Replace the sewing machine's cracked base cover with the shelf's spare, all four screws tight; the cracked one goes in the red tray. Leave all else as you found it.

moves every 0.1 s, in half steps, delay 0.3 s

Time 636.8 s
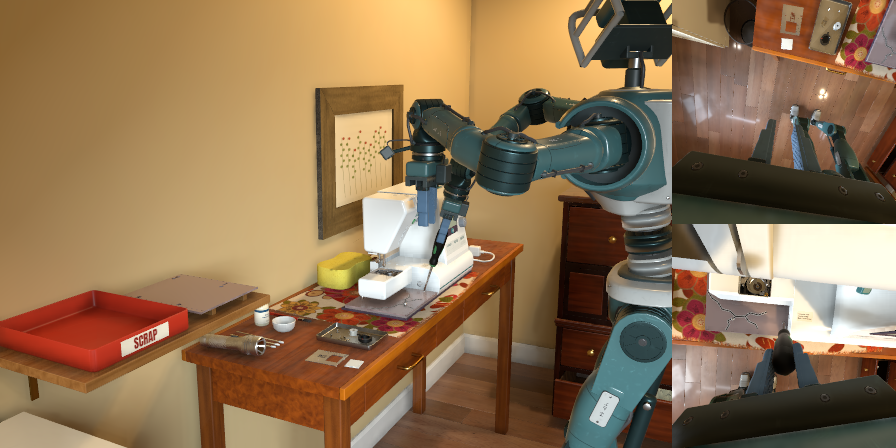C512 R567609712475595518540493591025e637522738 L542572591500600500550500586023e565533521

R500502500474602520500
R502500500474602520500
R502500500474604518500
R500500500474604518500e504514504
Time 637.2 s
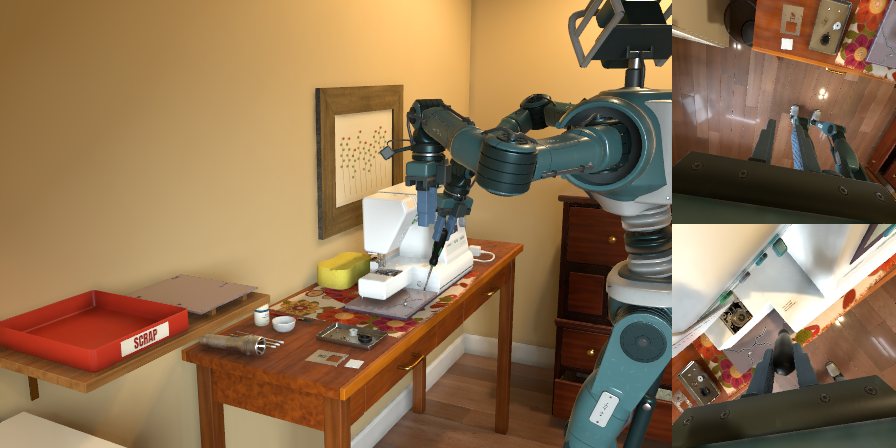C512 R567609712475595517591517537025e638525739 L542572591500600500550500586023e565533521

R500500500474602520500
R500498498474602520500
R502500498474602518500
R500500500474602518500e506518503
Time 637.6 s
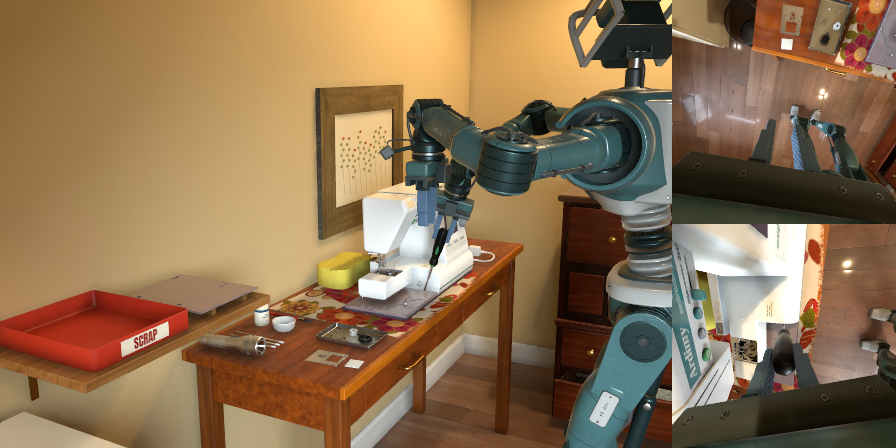C512 R567609712475595517586531459025e640529740 L542572591500600500550500586023e565533521

R500500500474604518500
R500500500474604520500
R500500500474602520500e508518503
R502500498474602518500
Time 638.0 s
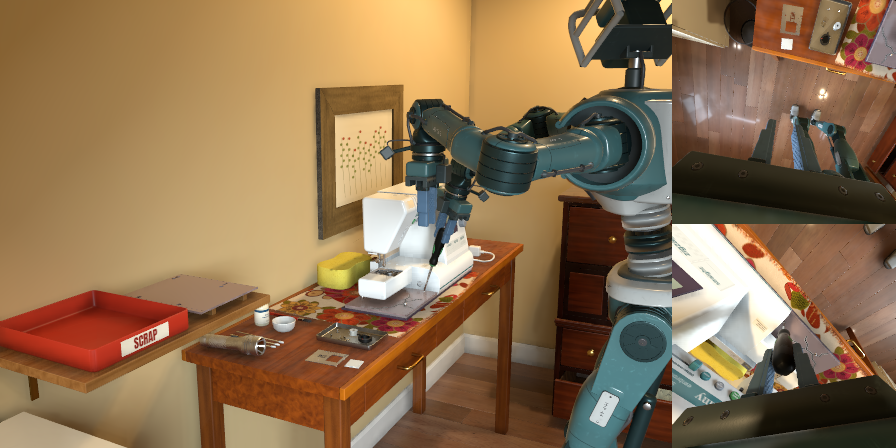C512 R568609712475595517527524407025e641534741 L542572591500600500550500586023e565533521

R500500500474602518500
R500500500474604518500
R500500500474604518500e506518501
R500500500474602520500
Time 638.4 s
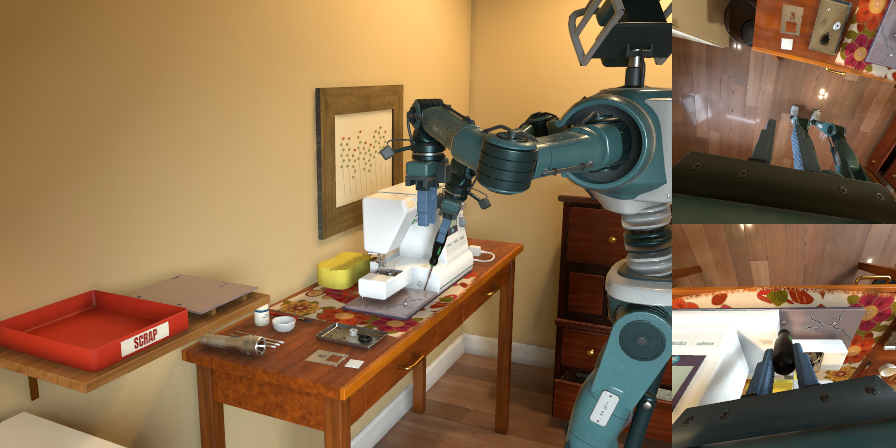C512 R568609712475595517451503413025e643539741 L542572591500600500550500586023e565532521

R500498500474602520500
R500500498474602518500
R500500498474602518500e504522498
R498500498475596516500
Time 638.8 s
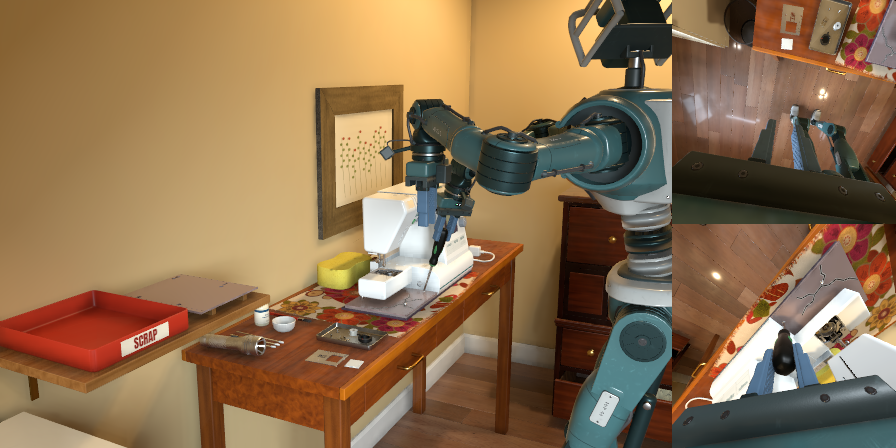C512 R568609712474595517406479473025e644544742 L542572591500600500550500586023e565533521

R498504502485560509500
R498506502494522505500
R500504500
R500504500
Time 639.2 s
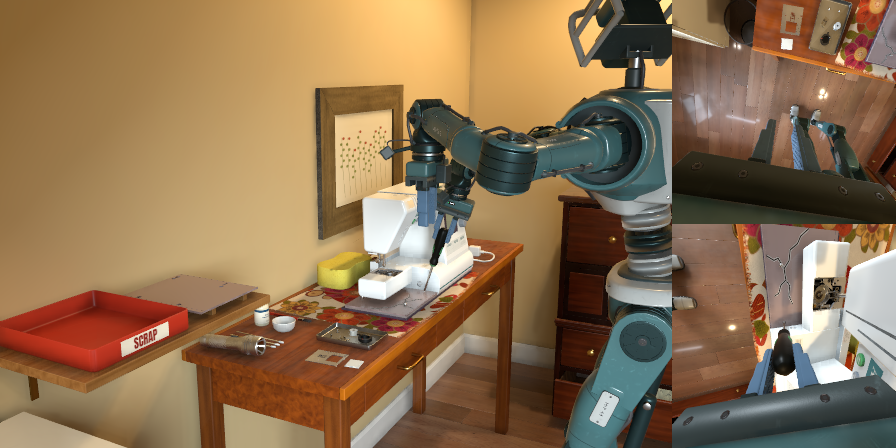C512 R567609712475595517412470538025e645548741 L542572591500600500550500586023e565533521

hold
hold
R500504500511456491500
R500504500523412484500e494476503
R500504500526398482500
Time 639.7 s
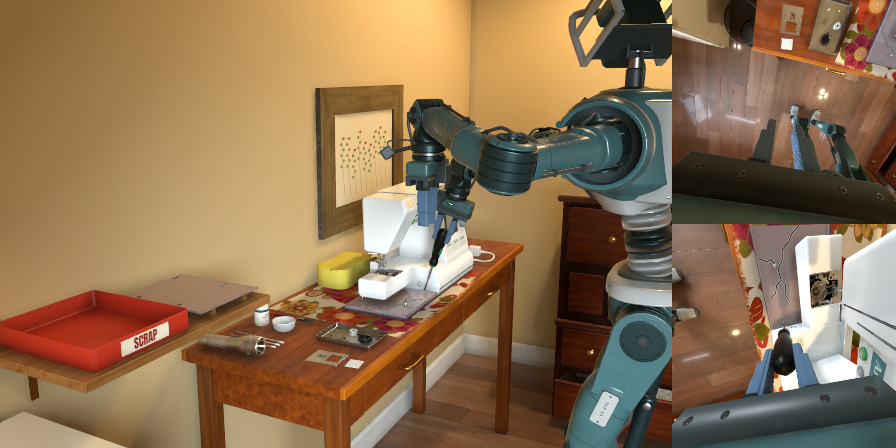C512 R567609712475595518413470540025e645548741 L543572591500600500550500586023e565533521

R500504500526396480500
R500504500526396480500
R500504500526396480500e496474502
R500504502526396482500
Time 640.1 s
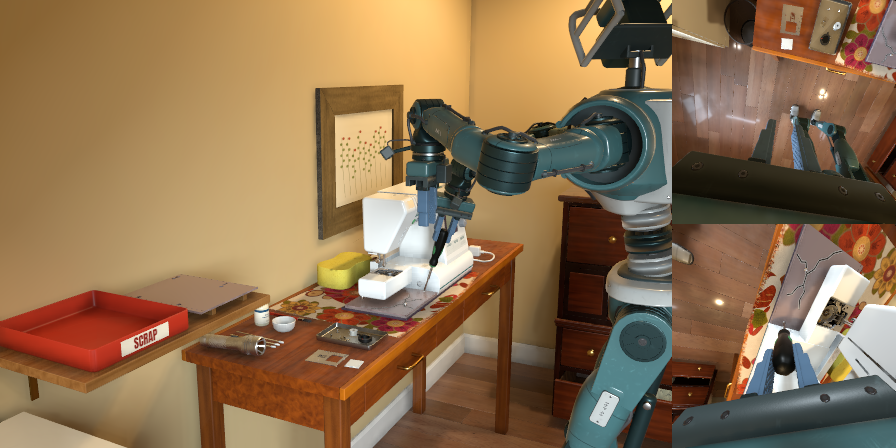C512 R567609712475595518407481469025e643544741 L543572591500600500550500586023e565533521

R500504502526396480500
R500504502526396480500
R500504502526396482500e494476499
R500504502526396482500
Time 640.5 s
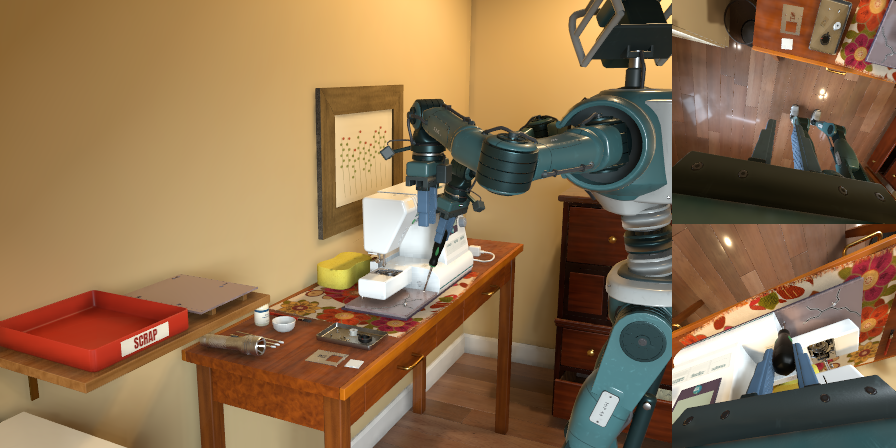C512 R567609712475595518455505411025e642539741 L543572591500600500550500586023e565533521

R500504500526396480500
R498504500526398480500
R498504500526398482500e492478497
R500504502526396482500
